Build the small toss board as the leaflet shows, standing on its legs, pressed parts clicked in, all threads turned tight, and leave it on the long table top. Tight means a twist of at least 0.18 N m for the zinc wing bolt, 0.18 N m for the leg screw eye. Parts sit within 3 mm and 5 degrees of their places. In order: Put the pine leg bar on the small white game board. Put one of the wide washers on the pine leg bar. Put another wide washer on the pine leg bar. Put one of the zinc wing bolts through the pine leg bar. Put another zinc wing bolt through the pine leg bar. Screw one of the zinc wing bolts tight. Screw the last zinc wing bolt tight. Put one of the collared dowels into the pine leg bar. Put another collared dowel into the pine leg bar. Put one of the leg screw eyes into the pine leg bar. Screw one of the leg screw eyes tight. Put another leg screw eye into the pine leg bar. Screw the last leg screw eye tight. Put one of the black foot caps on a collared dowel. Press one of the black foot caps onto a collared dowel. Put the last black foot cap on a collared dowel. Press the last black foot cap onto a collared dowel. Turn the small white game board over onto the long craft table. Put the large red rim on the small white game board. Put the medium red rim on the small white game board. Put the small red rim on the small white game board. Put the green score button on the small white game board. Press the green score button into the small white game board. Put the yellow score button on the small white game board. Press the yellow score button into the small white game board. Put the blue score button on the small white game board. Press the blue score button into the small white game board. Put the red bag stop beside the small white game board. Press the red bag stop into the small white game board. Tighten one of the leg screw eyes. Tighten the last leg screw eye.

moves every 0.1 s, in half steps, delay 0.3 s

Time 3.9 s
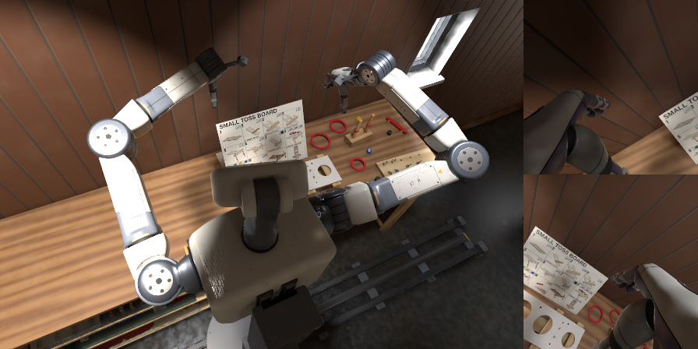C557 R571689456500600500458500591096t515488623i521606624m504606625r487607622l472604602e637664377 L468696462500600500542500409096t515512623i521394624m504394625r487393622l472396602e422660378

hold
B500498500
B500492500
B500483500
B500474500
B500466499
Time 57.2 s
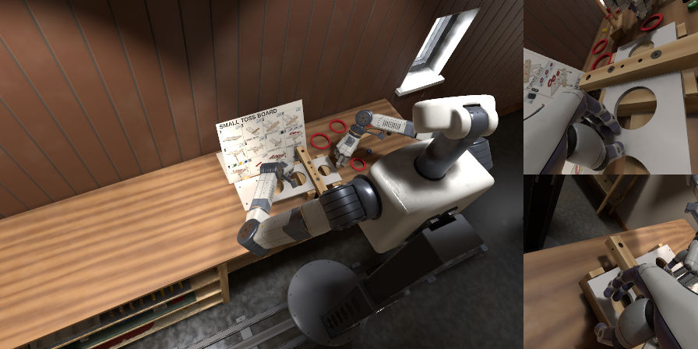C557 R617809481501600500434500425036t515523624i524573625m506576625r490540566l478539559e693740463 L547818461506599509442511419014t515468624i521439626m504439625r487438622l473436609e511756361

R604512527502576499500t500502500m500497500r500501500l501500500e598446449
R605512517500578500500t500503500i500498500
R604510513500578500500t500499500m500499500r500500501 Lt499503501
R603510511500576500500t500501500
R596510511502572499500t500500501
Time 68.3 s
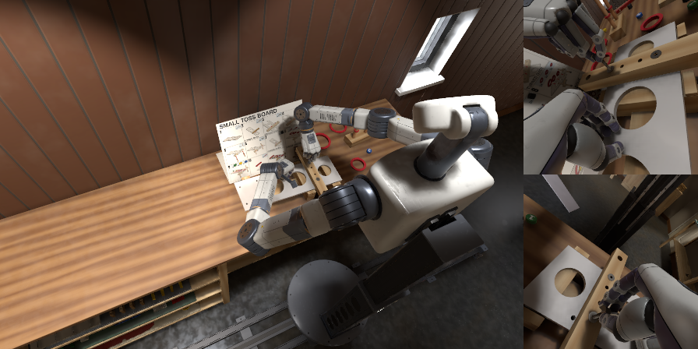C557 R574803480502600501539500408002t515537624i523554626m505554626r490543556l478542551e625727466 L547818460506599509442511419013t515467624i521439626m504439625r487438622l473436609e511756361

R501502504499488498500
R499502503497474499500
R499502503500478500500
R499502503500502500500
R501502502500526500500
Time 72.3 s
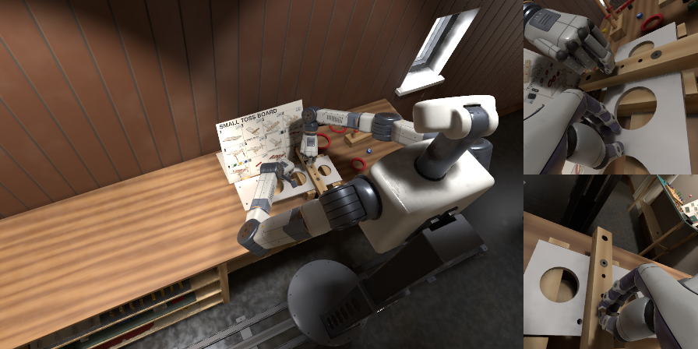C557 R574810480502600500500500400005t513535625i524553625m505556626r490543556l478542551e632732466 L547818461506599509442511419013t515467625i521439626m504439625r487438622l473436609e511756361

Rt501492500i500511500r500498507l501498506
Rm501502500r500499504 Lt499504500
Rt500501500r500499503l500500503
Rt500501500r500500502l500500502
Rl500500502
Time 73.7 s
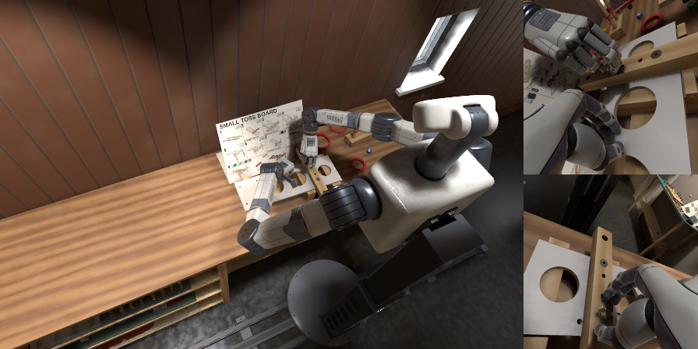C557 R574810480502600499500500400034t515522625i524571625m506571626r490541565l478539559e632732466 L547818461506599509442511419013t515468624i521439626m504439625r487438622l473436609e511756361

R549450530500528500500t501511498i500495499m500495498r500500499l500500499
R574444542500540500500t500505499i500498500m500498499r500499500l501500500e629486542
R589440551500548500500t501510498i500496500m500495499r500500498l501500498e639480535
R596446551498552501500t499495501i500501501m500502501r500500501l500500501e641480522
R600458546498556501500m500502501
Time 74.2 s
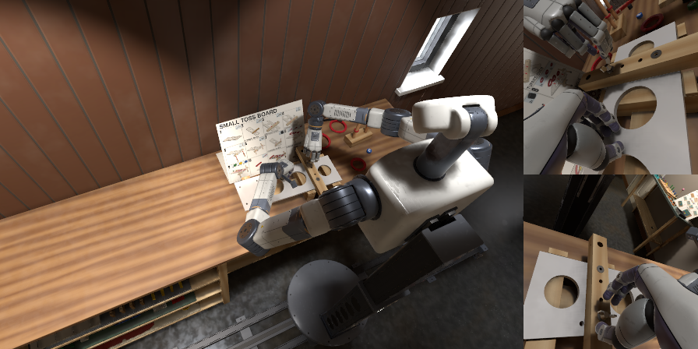C557 R579802482502600500490500401028t515526624i524569625m506569625r490541565l478539559e645731472 L547818461506599509442511419013t516467624i521439626m504439625r487438622l473436609e511756361

R605474543498558501500 Lt499504501
R614488542500558500500i500501500
R619500539500560500500
R621502538500560500500e627474459
R619502534500562500500e619468452
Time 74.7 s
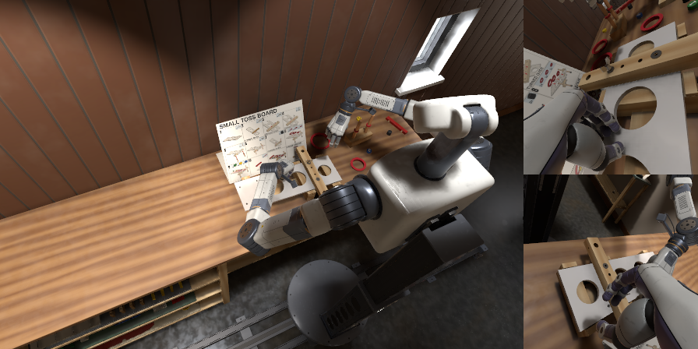C557 R604789494501600500446500416028t515525624i524569626m506569625r490540566l478539560e682726476 L547818461506599509442511419014t515468624i521439626m504439625r487438622l473436609e511755361

R620502529500566500500e617460444
R619502517500568500500e613452435
R621500509500572500500e608438428
R625502501500578500500
R625502497500580500500
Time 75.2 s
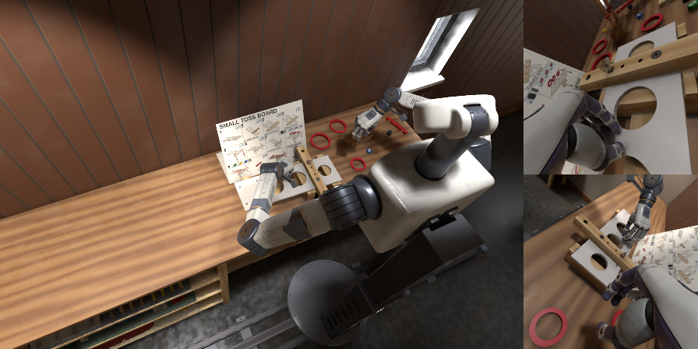C557 R636789502501600500409501458029t514525624i524569625m506569625r490540566l478539560e714720464 L547818461506599509442511419014t515468624i521439626m504439625r487438622l473436609e511756361

R622502496500578500500
R619506498500576500500 Lt499503501
R615522496500572500500
R607544492502566499500
R600564489502560499500
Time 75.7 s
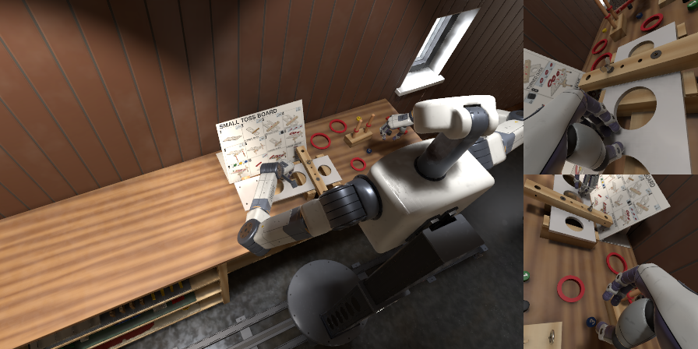C557 R668789502500600500403501525029t514525624i524569625m506569625r490540566l478539560e738700446 L547818461506599509442511419014t515468624i521439626m504439625r487438622l473436609e511756361

R597574486502556499500
R597580486499556498500
R594580486500554500500
R580570488502546499500
R561552491502534499500
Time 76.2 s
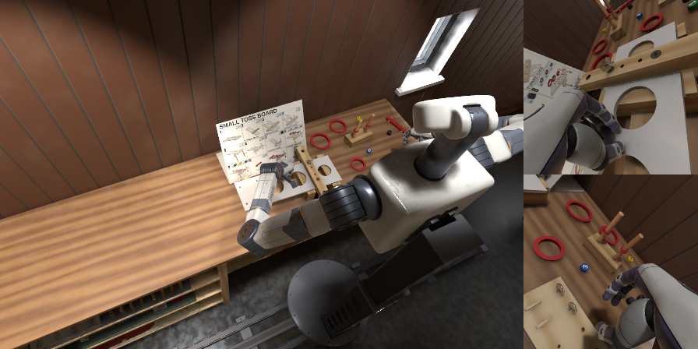C557 R696800498500600500433500574029t514525624i524569625m506569625r490540566l478539560e743690439 L547818461506599509442511419013t515467624i521439626m504439625r487438622l473436609e511756361

R536532496499520498500
R516514499499508498500
hold
hold
hold
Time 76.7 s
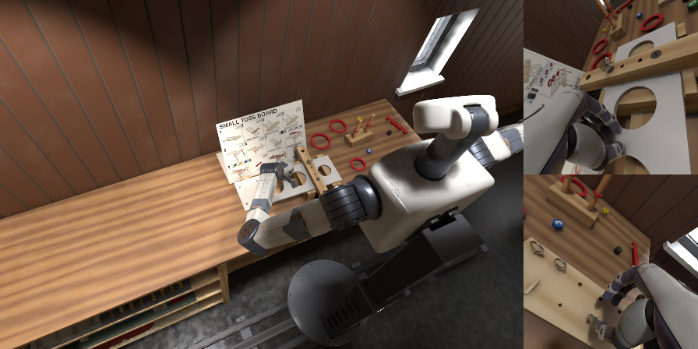C557 R714815495500600500464500593029t514525624i524569625m506569625r490540566l478539560e742695439 L547818461506599509442511419013t515467624i521439626m504439625r487438622l473436609e511756361

R498510504
R497518502
R498530501
R501536502
R498536501
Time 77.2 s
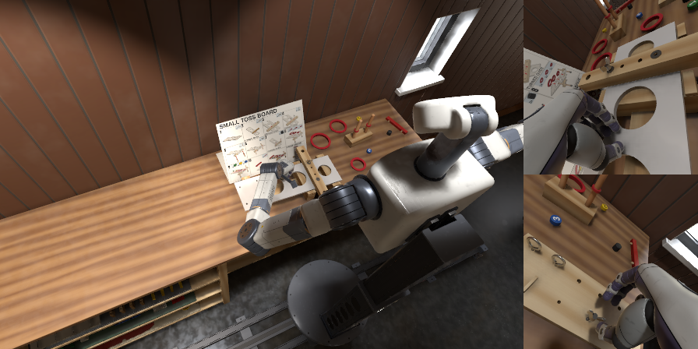C557 R714816495500600500464500593029t514525624i524569625m506569625r490540566l478539560e742696439 L547818461506599509442511419013t515467624i521439626m504439625r487438622l473436609e511756361

R499530503
R499522503
R499514503
hold
hold
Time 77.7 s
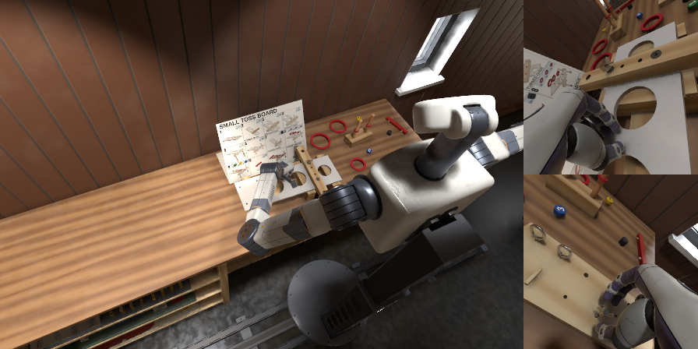C557 R714824495500600500464500593029t514525624i524569625m506569625r490540566l478539560e740703440 L547818461506599509442511419013t515467624i521439626m504439625r487438622l473436609e511756361

hold
Rt501505500i500495500m500496500
hold
Ri500495500m500495500
Rt500504500i500494500m500495500
Ri500495500m500495500
Rt500503500i500494500m500495500 Lt499504501
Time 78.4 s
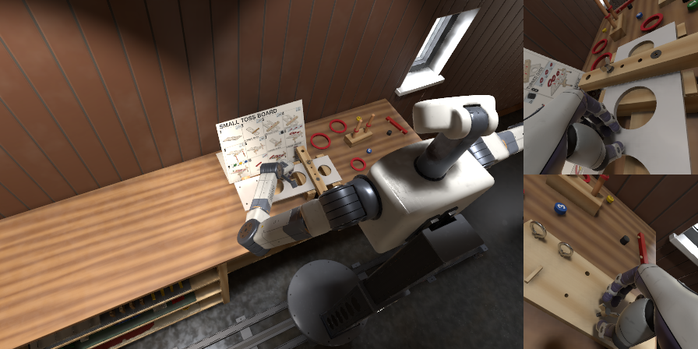C557 R714825495500600500464500593023t515528624i524566626m506566625r490540566l478539560e740704440 L547818461506599509442511419013t515467624i521439626m504439625r487438622l473436609e511756361

Rt500504500i500494500m500495500 Lt499504502
Rt500504500i500494500m500495500
Rt500504500i500494500m500495500
Rt500504500i500495499m500495500
Rt500499500i500499499m500495500
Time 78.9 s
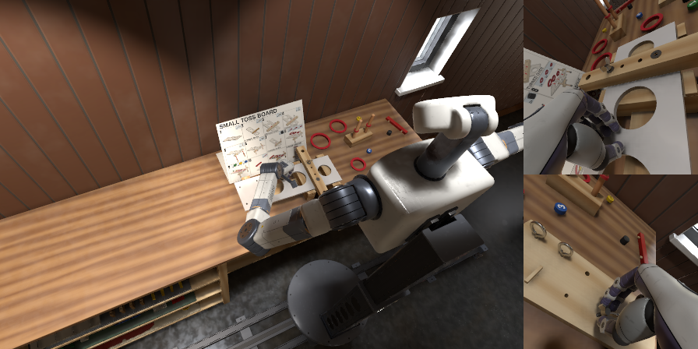C557 R714825495500600500464500593010t515533624i524557626m506559625r490540566l478539560e740704440 L547818461506599509442511419013t515468624i521439626m504439625r487438622l473436609e511756361

Rt501508497i499495498m500497498l501500499
Rt502516494i498492497m499495496r500500497l501500497
Rt501517494 Lt499505500
Rm499494497r500500497l501500497
Rr500500497l500500498
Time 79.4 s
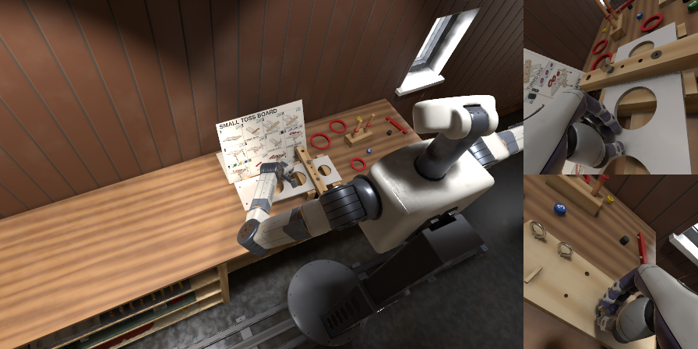C557 R714825495500600500464500593004t515534625i524553625m507554626r490540566l479539560e740704440 L547818461506599509442511419013t515467625i521439626m504439625r487438622l473436609e511756361

Ri497492497l500500498
Rm500493497r500500497l500500498
hold
Rt503515495r499500497l500501498
R499498503
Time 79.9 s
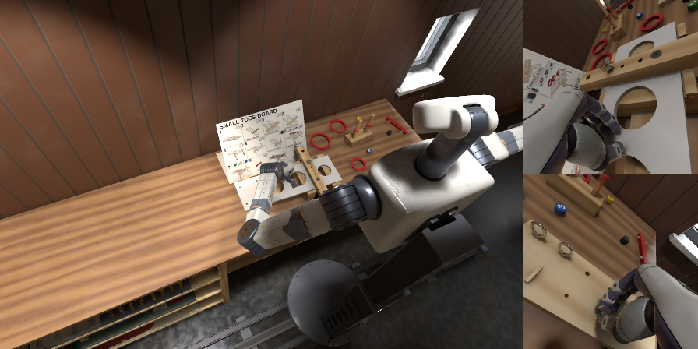C557 R714825495500600500464500593002t515536624i524552625m506555625r491540561l479539555e740704440 L547818461506599509442511419014t515468624i521439626m504439625r487438622l473436609e511756361

R499492503t503516495i498491497r500501498l500501498
R499482503m499493496l500501498
R496474501t502517494i498490496m499492496r500501499
R480464499500488500500r499501499l500501499
R465458494500476500500
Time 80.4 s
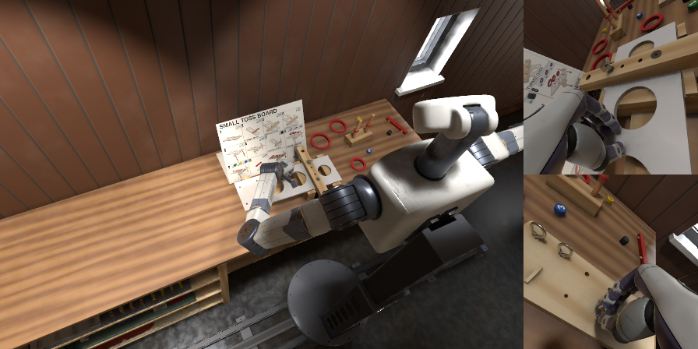C557 R714824495500600500464500593002t515536624i523553626m506554625r490540558l478540553e740704440 L547818461506599509442511419014t515468624i521439626m504439625r487438622l473436609e511756361

R464464493500474500500t502518493r500501499
R467474493500478500500r500502499
R470482494497480499500t503519493m499491495
R468482495498480501500
R471482495500480500500
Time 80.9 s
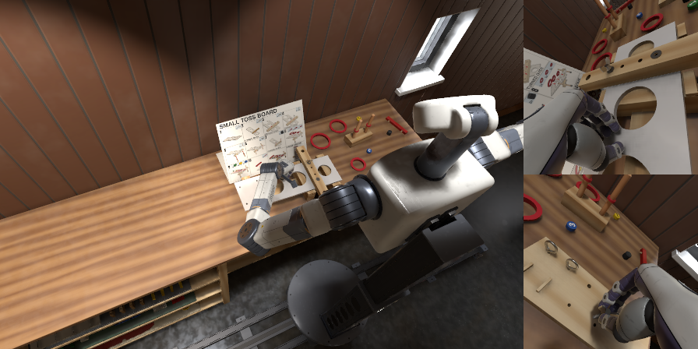C557 R709816493501600500453500588002t515536624i524552626m506554625r490542556l478542551e742696439 L547818461506599509442511419014t515468624i521439626m504439625r487438622l473436609e511756361

R470480494500480500500
R470482494498482501500
R470484494498482501500 Lt498504501
R472486494498482501500
R475486495498482501500 Le502500499
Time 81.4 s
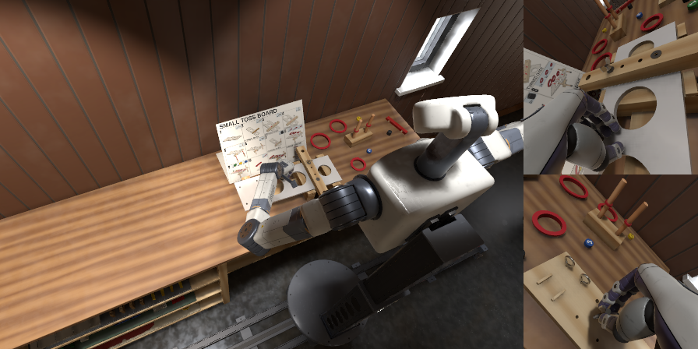C557 R702810491501600500438500578002t515536624i524552626m505554625r490543556l478542551e742693439 L547818461506599509442511419014t515468624i521439626m504439625r487438622l473436609e511756361

R476488497498484501500 Lt499503501
R477490494497484502500 Le498514497
R477486498498482501500 Lt499504502
R477490494497482499500
R477484498496484498500
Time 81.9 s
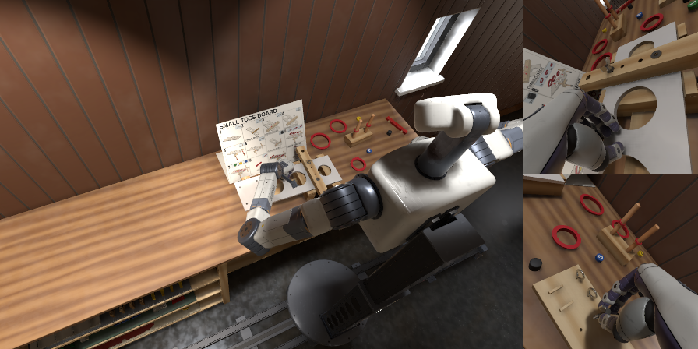C557 R696807489501600501427500569002t515536624i524552626m505554625r490543556l478542551e742691439 L547818460506599509442511419013t515467624i521439626m504439625r487438622l473436609e512754361

R477488498497484499500
R476490497497484499500
R461490492498474501500t502519493i497489496
R443492487498462501500
R434492484500454500500
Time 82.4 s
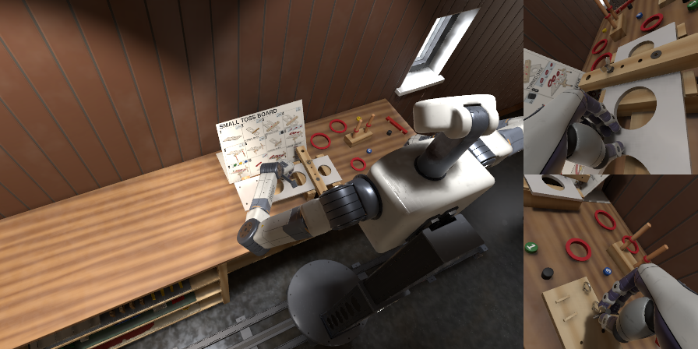C557 R690803488500600500418500557002t515536624i524552626m505554625r490543556l478542551e742690439 L547818461506599509442511419013t515467625i521439626m504439625r487438622l473436609e511755361

R423494481500444500500
R402498476500430500500e488586501
R390502472499422498500 Lt499504500
R386504470499418498500t503521492i497489495
R380500471500416500500 Lt499505500
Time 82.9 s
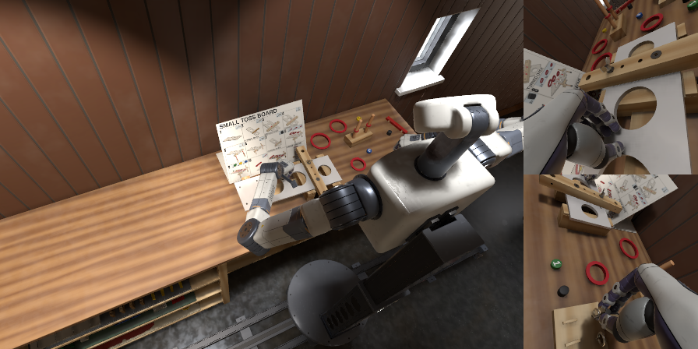C557 R676800484500600500403500526001t515536624i524552626m505554625r490543556l478542551e742696440 L547818461506599509442511419013t515467625i521439626m504439625r487438622l473436609e511755361

R378502468500416500500
R375502467500416500500
R374502466497418499500
R370500463497418499500
R371500465499418498500
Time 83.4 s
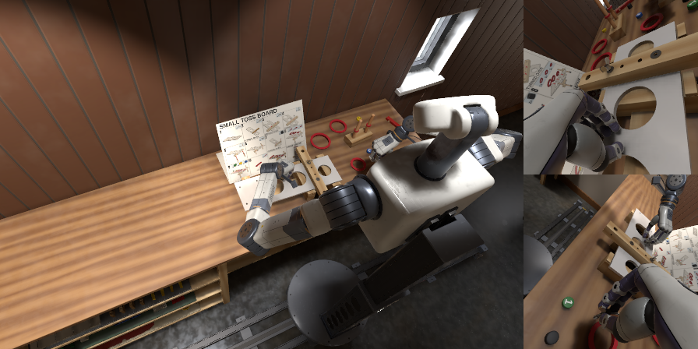C557 R647801476500600500411500455001t514536624i524552626m505554625r490543556l478542551e729725446 L547818461506599509442511419014t515468624i521439626m504439625r487438622l473436609e511755361

R371502465500418500500 Lt499504502
R374502466500420500500
R374502466500420500500
R373500464499418498500
R385500468499428498500 Lt499504501
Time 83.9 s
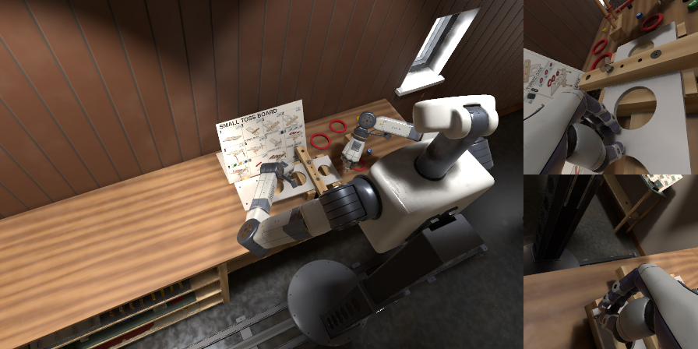C557 R614801467500600500464500407001t514536624i524552626m505554625r490543556l478542551e693743461 L547818461506599509442511419014t515468624i521439626m504439625r487438622l473436609e511755361

R412500476500446500500e376474505
R445500486500466500500e422472506
R478500495500484500500
R496502501
R501502504
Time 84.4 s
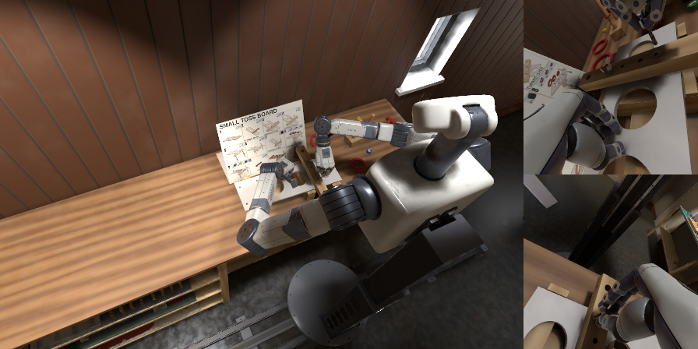C557 R585801458501600500527500404001t514536624i524552626m505554625r490543556l478542551e652742466 L547818461506599509442511419013t516467624i521439626m504439625r487438622l473436609e511755361

hold
Lt499504501
R498504504
R499508503501500497500e496492505
R499510503e493488507
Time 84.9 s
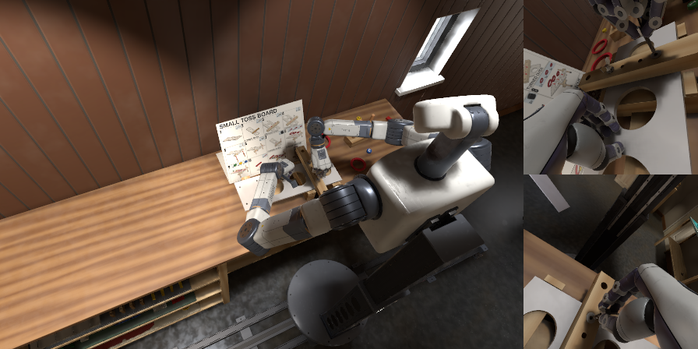C557 R583801457501600500534500406001t514536624i524552626m505554625r490543556l478542551e648740467 L547818461506599509442511419014t515468624i521439626m504439625r487438622l473436609e511755361

R498510504e496488508
R498510504499502498500
R499510503
R499508503
R499508503
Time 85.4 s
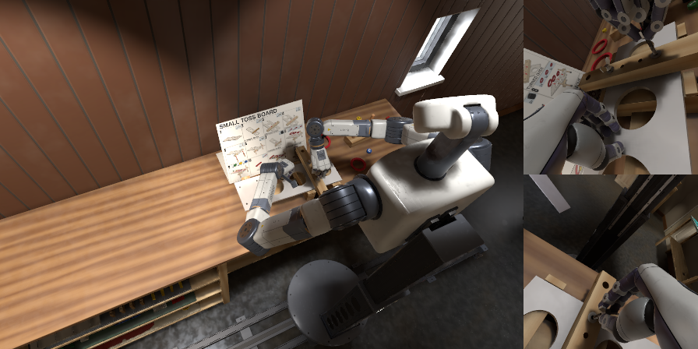C557 R583802457502600500534500406001t514536624i524552626m505554625r490543556l478542551e647738468 L547818461506599509442511419014t515468624i521439626m504439625r487438622l473436609e511755361

hold
hold
R499506503
R499504503
R499504503500510500500
R499504503500516500500i497488495m501492497
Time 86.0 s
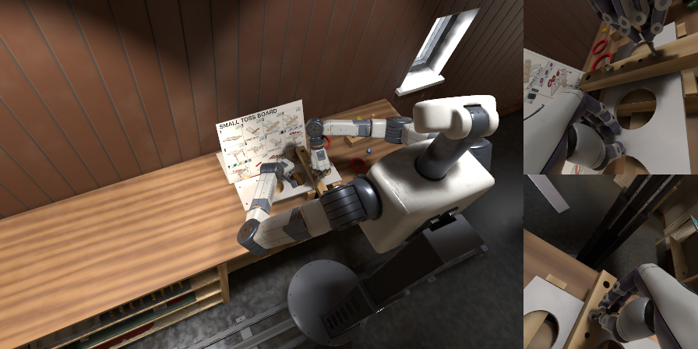C557 R583803458502600500534499406001t514536624i524552626m505554624r490543556l478542551e646738468 L547818461506599509442511419013t515468624i521439626m504439625r487438622l473436609e511755361

R498504501500498500500
R498504501499476498500
R497504502499476498500 Lt500505501
R495502503500494500500
R497502502500516500500
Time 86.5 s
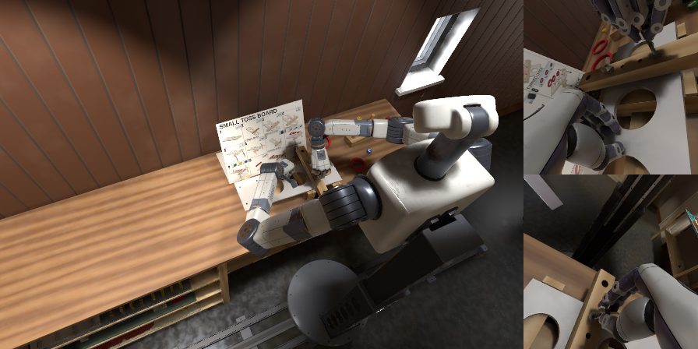C557 R583803457502600500530500405001t515536624i525551626m507555625r490543556l478542551e648738468 L547818461506599509442511419014t515468624i521439626m504439625r487438622l473436609e511755361

R498502504500530500500 Lt499505501
R499502506500514500500
R501502504500488500500
R499502503500474500500
R499502503500478500500
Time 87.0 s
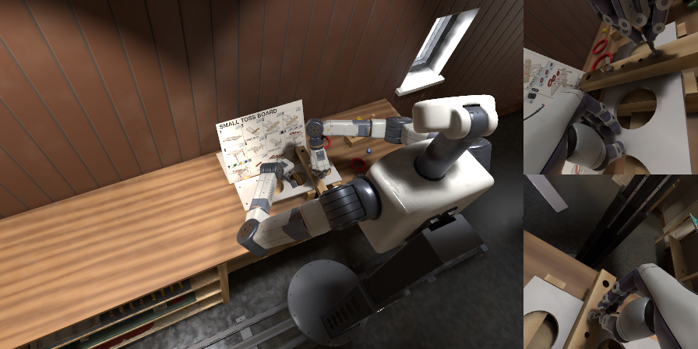C557 R583803457503600500529500404001t514536624i525551625m507555626r490543556l478542551e647738468 L547818461506599509442511419014t516468624i521439626m504439625r487438622l473436609e511755361

R501502502499504498500t504521492m498491495
R501502502499526498500
R501502502500522500500
R498502501500504500500
R496502501500482500500
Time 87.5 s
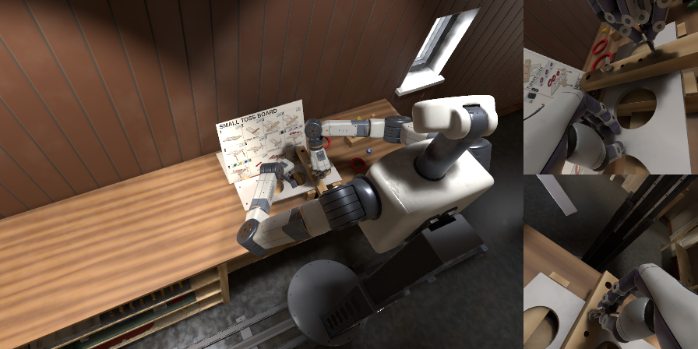C557 R583803458503600501538500407001t514536624i525551625m507555626r490543556l478542551e645737468 L547818461506599509442511419013t516467624i521439626m504439625r487438622l473436609e511755361

R494502502500472500500
R495502503500490500500
R498500504499514498500 Lt499504501
R499500506500526500500t505521491m500491495
R499502506500520500500
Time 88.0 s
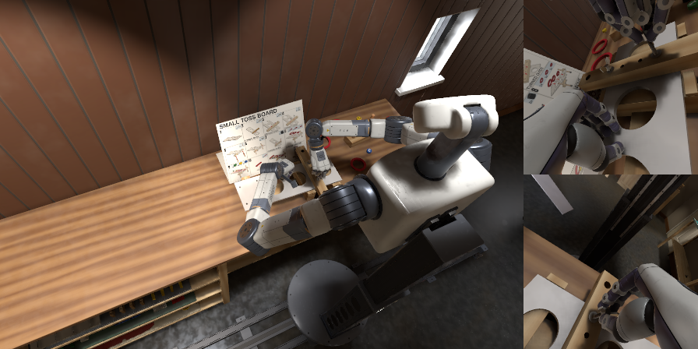C557 R583803457502600501539500408001t514536624i525551625m506555625r490543556l478542551e645737468 L547818461506599509442511419014t515468624i521439626m504439625r487438622l473436609e511755361

R501502504498494501500
R501502504498474501500 Lt499503501
R499504503500482500500 Lt499503502
R498506501502504499500
R500506500
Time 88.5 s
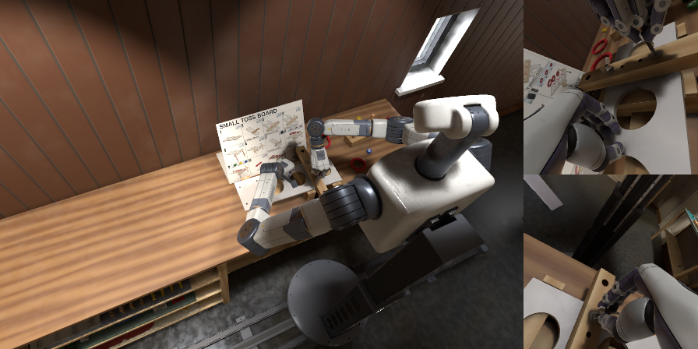C557 R583803458503600500530499405001t515536624i525551626m507555625r490543556l478542551e647738468 L547818461506599509442511419014t515468624i521439626m504439625r487438622l473436609e511755361

hold
hold
hold
R497506502
R498512504
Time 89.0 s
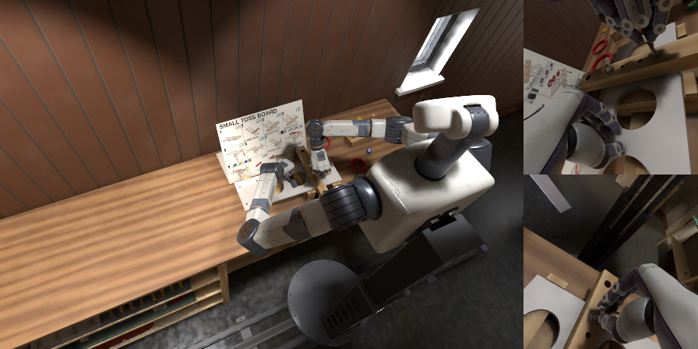C557 R583803458502600501534500406001t515536624i525551626m507555625r490543556l478542551e646737468 L547818461506599509442511419013t515467625i521439626m504439625r487438622l473436609e511755361

R499518503
R499524503t505521492i495488494 Lt499505500
R498526504
R498524504500502500500
R498518504500504500500
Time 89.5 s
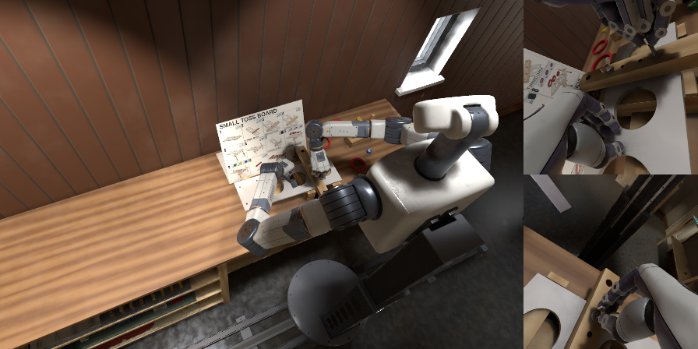C557 R583805458502600501534500406001t515536624i525551626m507555625r490543556l478542551e646738468 L547818461506599509442511419013t515467625i521439626m504439625r487438622l473436609e511755361

R499514503500510500500i499487495m499493497
R499508503500528500500
R499508503500546500500
R499508503500546500500
R499508503497536499500t502516494i496490496m499494497
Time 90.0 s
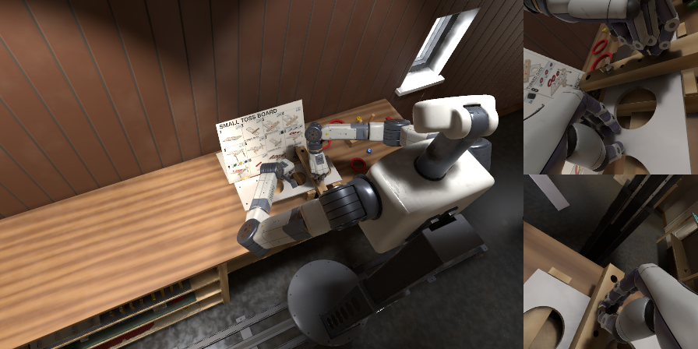C557 R583810458503600501531500405001t516536624i523553626m507554624r490543556l478542551e645740466 L547818461506599509442511419013t515468624i521439626m504439625r487438622l473436609e511755361

R499508503497520499500t501505498i499497499m500498499
R499508503500508500500t500499500i500501500m500501500
Rt501497500i501503500m500503500
Rt501496500i500506500m500505500
Rt500485500i499516499m500517500r500498504l500498504 Lt500504502
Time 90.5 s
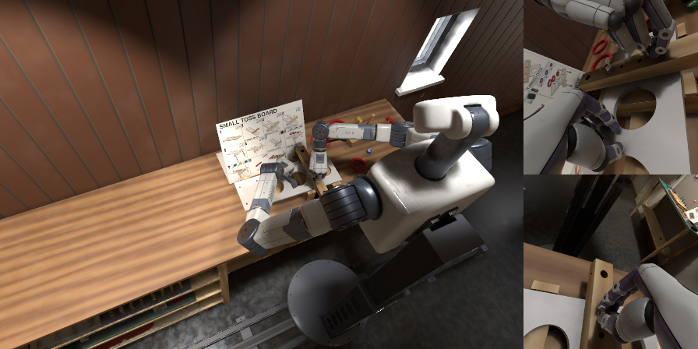C557 R583810458503600499501499400002t516536624i524552626m507554624r490543556l478542551e653742466 L547818461506599509442511419014t515468624i521439626m504439625r487438622l473436609e511755361

Rt499486500i500521499m500517501r500499503l500499503
Rt499493500i499513500m500511501r500498507l501498506
Rm500502500r500499504l501500503
Ri499499500r500500504l500500503
Rr500500502l500500502
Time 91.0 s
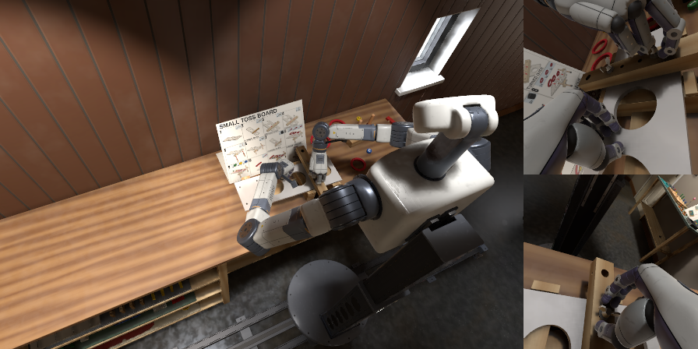C557 R583811458503600500500500400030t516523624i524567625m507569625r490542559l478540554e653742466 L547818461506599509442511419013t515468624i521439626m504439625r487438622l473436609e511755361

Ri500499500r500500502 Lt499505501
hold
Rr500500502l501500501
Rr500499501
Rr500499501
R498496504
R498490504
R499478503
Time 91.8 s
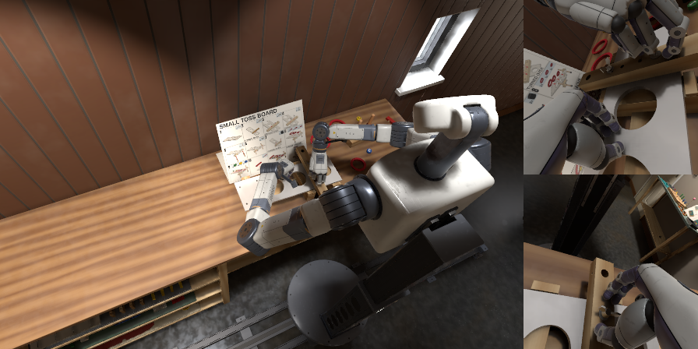C557 R583811458503600500500500400034t516522624i523571625m507572625r490541566l479540559e653742466 L547818461506599509442511419013t515468625i521439626m504439625r487438622l473436609e511755361

R501466504
R510450508
R524438515
R540430524
R551424531e558476522 Lt499505500
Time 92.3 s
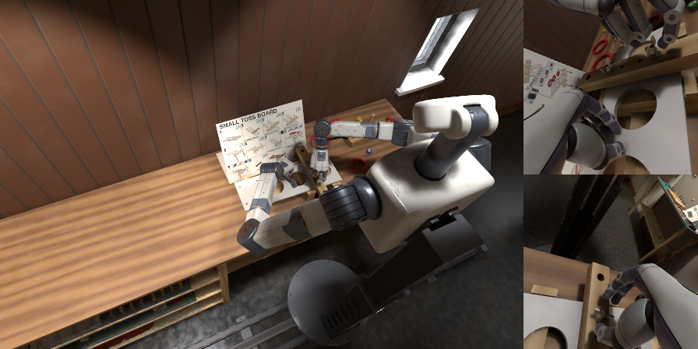C557 R583805458503600500500500400034t516522624i523571625m507572625r490540566l479540559e655741468 L547818461506599509442511419013t515468625i521439626m504439625r487438622l473436609e511755361

R549432527
R538450521
R520472513 Lt499505501
R507490507
hold
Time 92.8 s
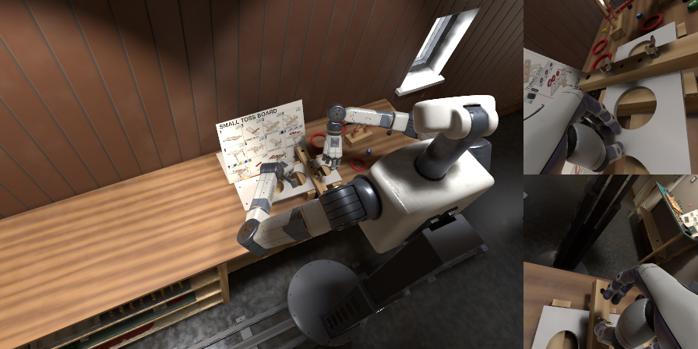C557 R595787463502600500500500400034t516522624i523571625m507572625r490540566l479540559e667735473 L547818461506599509442511419014t515468624i521439626m504439625r487438622l473436609e511756361

Lt499504502
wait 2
R497502499498500501500
R493502497495500503500
R489502491493500507500e503500498 Lt499504501
R485502484489500512500e504500499
